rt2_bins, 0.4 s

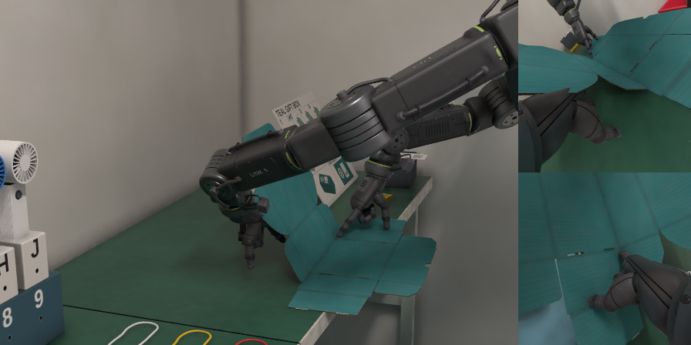R 409 -187 811, -26 -22 -94, 72 61 -34, 47, tips 19 18 105, 17 125 75, 4 30 61, -8 28 56, -17 28 52. L 549 165 842, 1 5 -100, 15 99 5, 49, tips 16 -13 105, 22 -121 82, 4 -30 61, -7 -28 56, -16 -28 53. Base. Camera -1 1522 1369, 36 -90 -24, -93 -37 -1

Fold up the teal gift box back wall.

0 130 96 122 137 117 141 156 128 128 128 140 124 133 128 128 128 128 128 128 128 128 128 128 128 130 128 128 128 98 128 128 128 128 128 128 128 128 128 128 128 128 128 128 128 128 128 128
